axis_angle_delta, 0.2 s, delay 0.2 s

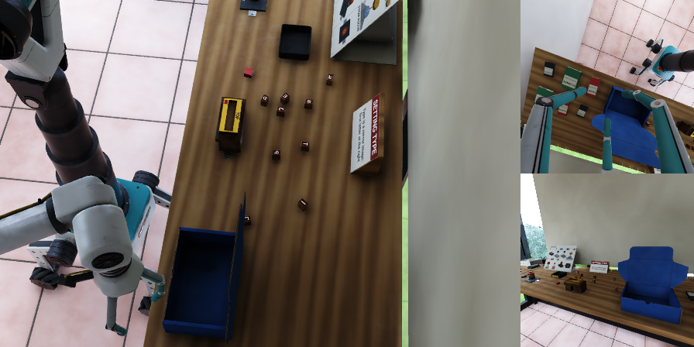R 414 -486 351, 0 0 -100, 0 100 0, 77, tips 0 -54 204, 35 20 206, -35 20 206. Base. Camera 731 -819 1568, -11 47 -87, 97 26 2

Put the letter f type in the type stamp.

rotation: -0.72 -0.69 -0.08 0.1; gripper: 3.5; thumb: 0.0 1.6 -0.5; index: -2.1 -1.3 -0.6; middle: 2.1 -1.3 -0.6
